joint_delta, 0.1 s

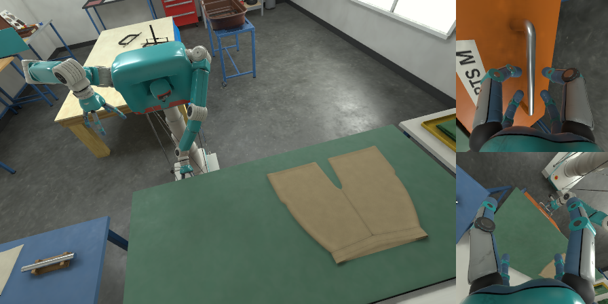R joints 120 52 -90 80 -57 97 142, 473 -175 687, 0 0 -100, 0 100 0, 126, tips 0 -73 123, 72 0 123, 0 72 123, -72 0 123. L joints 58 -8 -131 48 -164 57 2, 468 16 89, 78 -1 -62, -44 -71 -55, 46, tips 0 30 123, 30 0 123, 0 -30 123, -30 0 123. Torso joints 508. Base. Camera 1233 231 1190, -65 5 -76, 22 97 -12

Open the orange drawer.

L500500500500500500500493t500496500i495500500m500504500r505500500 B500500500
